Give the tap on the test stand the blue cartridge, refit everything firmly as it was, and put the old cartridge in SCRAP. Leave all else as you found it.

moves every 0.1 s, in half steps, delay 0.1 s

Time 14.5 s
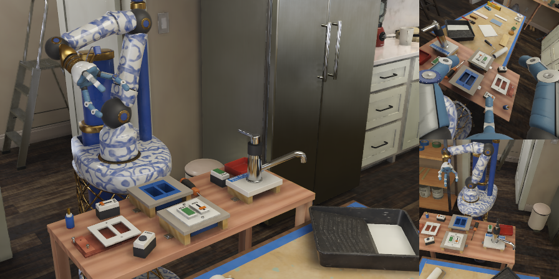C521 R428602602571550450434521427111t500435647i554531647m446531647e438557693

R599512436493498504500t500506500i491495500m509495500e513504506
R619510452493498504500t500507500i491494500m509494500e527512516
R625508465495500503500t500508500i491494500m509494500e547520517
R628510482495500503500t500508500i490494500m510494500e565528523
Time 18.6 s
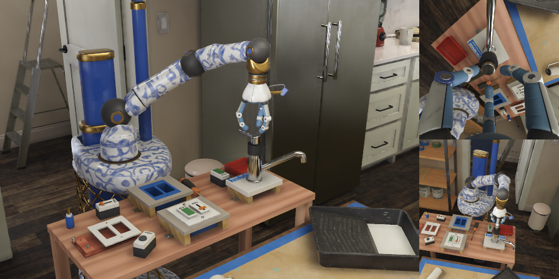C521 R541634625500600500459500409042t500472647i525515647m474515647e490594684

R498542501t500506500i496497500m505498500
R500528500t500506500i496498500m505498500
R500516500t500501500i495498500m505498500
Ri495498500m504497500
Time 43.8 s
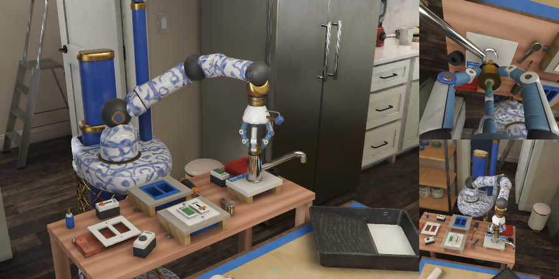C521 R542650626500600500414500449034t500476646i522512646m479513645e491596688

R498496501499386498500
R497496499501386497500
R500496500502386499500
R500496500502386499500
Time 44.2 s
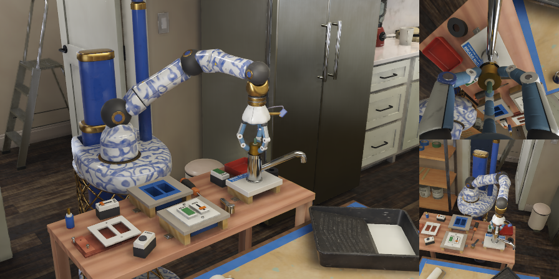C521 R542650626500600500480500402034t500476646i522513646m479513645e488591687

R500496500502386499500
R500496500502388499500
R500496500502388499500
R498496501502386499500
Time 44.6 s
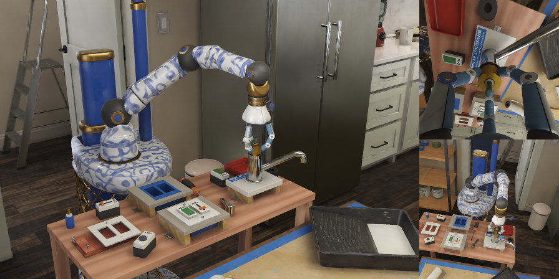C521 R541649626500600500566500425034t500476646i522513646m479513645e485587684

R498496501502386499500
R501496502502386499500
R499496503502386499500
R499494503502386499500
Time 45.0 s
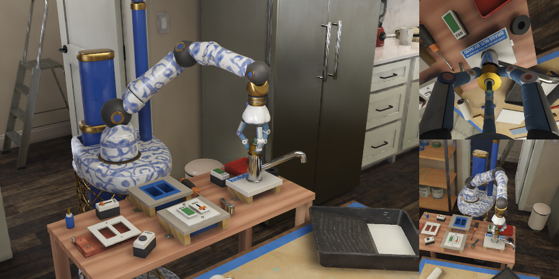C521 R542649626500600499599500488034t500476646i522513646m479513645e482582681

R499494503502388499500
R499494503502386499500
R499494503503386501500
R499494503503386501500e495494492
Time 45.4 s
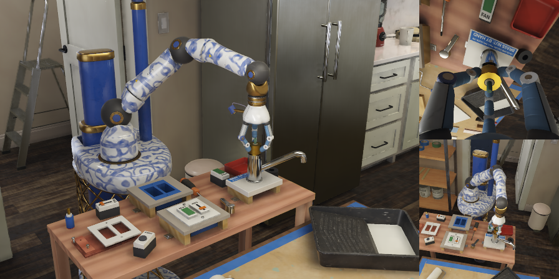C521 R542649625500600500576500565034t500476646i522513646m479513645e479579678

R499494503502388499500e500498500
R498494504502388499500m535478473
R498494504502386499500e498500501
R498494504502386499500
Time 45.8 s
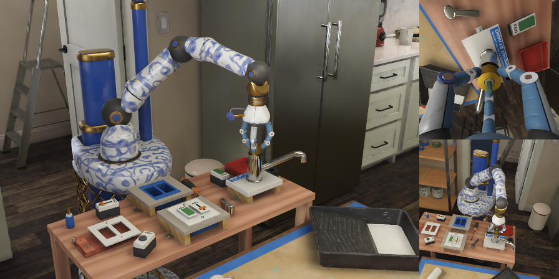C521 R542649625500600500503500600034t500476646i522513646m478512645e479578677

R498494504502386499500
R498494504502394499500
R498494504500434500500
R498494504500474500500
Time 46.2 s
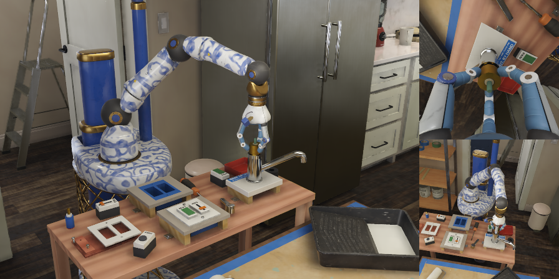C521 R542649625500600500438501579034t500475646i522512646m479512645e477577675

hold
hold
R497496502501504502500t500524488i470484481m527483482
R497496502501506502500t500508497i489494496m510493496
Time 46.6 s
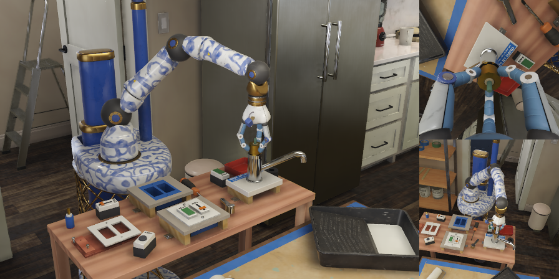C521 R542649625500600500437500577034t500475646i522512646m479512645e477577675

R497498502500508500500t500499500i500501500m500500501
R498500501500518500500t500499500i501501500m499501500
R498500501500552500500t500500499i501501500m499501500
R498502501499588503500t500499499i501501499m499501499
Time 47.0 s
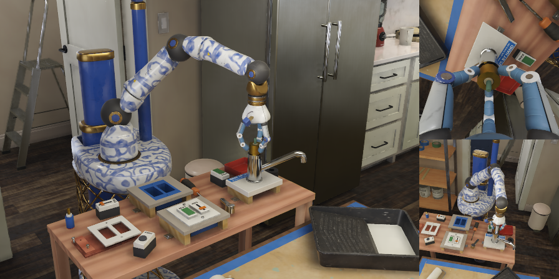C521 R542649626501600500452500587039t500472646i524513646m477513646e478577676

R498500501499608503500t500498500i503502500m497502500
R500500500498612501500t500498500
R500500500498612501500i502501500m498501500
R500500500500610500500t500499500i501501500
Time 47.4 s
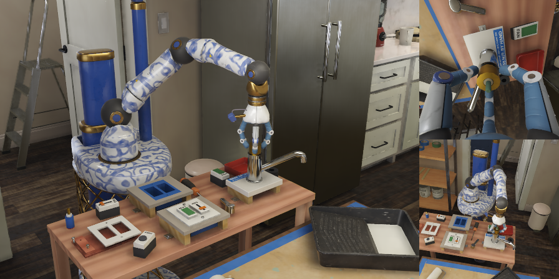C521 R542649626500600500529500596044t500470646i527514646m474515646e481581680

R499500498500610500500t500499500i501501500m498501500
R499500498499612503500t500499500
R500500500499612503500t500499501m498501501
R500500500498610501500t500499501i501501501
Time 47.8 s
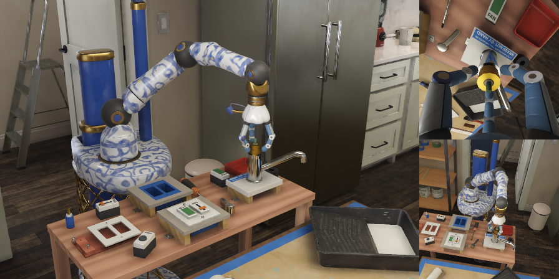C521 R542649626500600500594500535048t500468646i528515646m472516646e484586684

R500498500500610500500
R499498498500610500500i500501500
R499500498499610503500
R500500500499610503500
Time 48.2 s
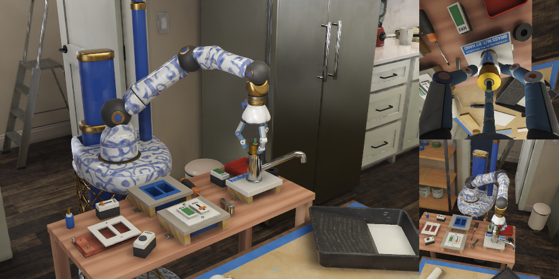C521 R541649626500600500594500466049t500468647i528516647m472516647e487590686

R500500500500610500500
R500500500500610500500
R499498498500610500500
R499500498498612501500
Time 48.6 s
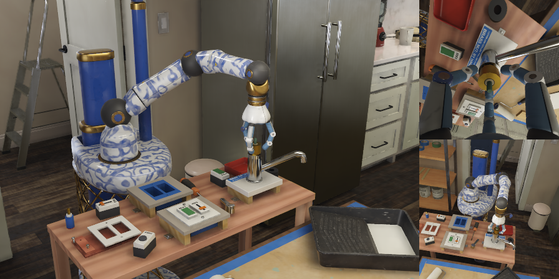C521 R542649626500600500541500409049t500468647i528516646m472516647e490594688

R499500498498612501500
R500500500501610502500
R500500500500610500500
R500498500498610501500
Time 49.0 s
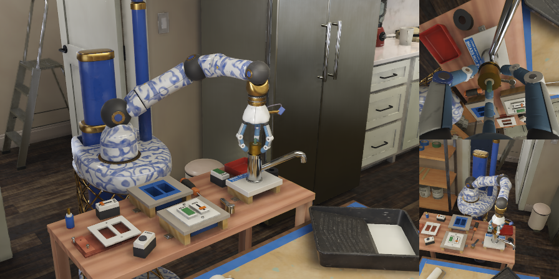C521 R541649626500600500452500412049t500468647i528516646m472516647e492599689

R500498500498610501500
R500500500501612502500e502504499
R500500500501612502500
R500500500498610501500e500498500
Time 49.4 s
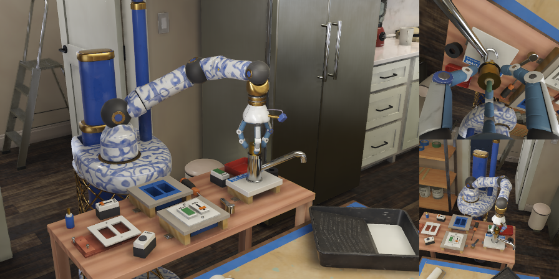C521 R542649626500600500406500465049t500468647i528516646m472516647e493601689

R500500500498610501500
R497498499500602500500
R499500498500566500500
hold
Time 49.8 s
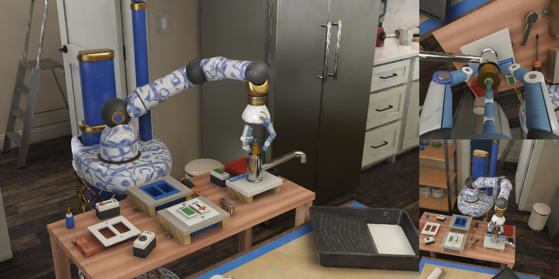C521 R541649626500600500405500531049t500468647i528516646m472516647e493602690

R500498500500504500500
hold
hold
R500500500500496500500t500504500i498499500m503498500
